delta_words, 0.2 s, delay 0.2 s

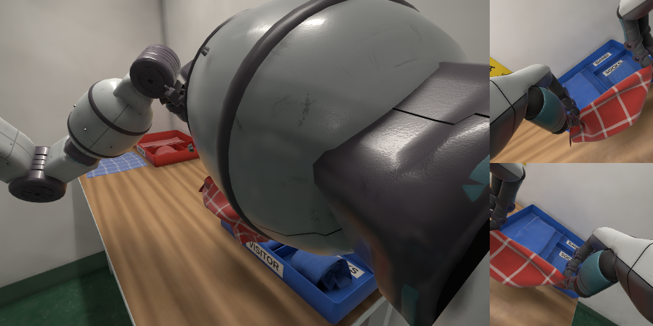R 49 244 428, -1 100 0, 76 1 64, 0, tips 21 49 153, 32 64 154, 6 61 154. L -61 243 582, -1 100 -1, -86 -1 -51, 0, tips 21 -48 154, 30 -65 155, 5 -59 154. Base. Camera 477, 0 36 93, 100 -1 0

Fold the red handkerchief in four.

R right 4 up 2 away 3 tipaway 0t503530487i497484492m501490495 L right 4 up 2 away 3 tipaway 1t505467486i498524489m501508495 B500500500
